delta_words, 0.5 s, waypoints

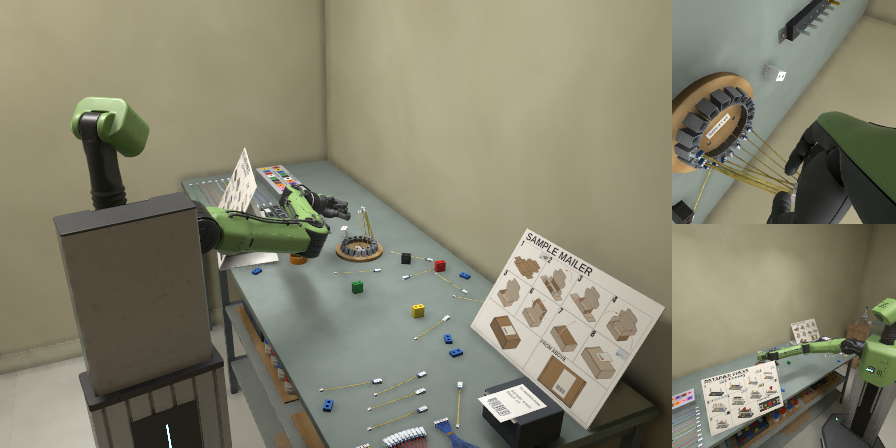R 43 773 1789, 95 29 -13, 5 25 97, 10, tips 17 29 106, 17 65 108, 6 43 74, -10 40 66. Base. Camera 913, 0 41 91, 100 1 0

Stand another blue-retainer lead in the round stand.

R right 10 up 39 near 44 tipnear 3 cw 10 tipright 4 close 1t500500500i500500500m500500500r500500500 B500500500
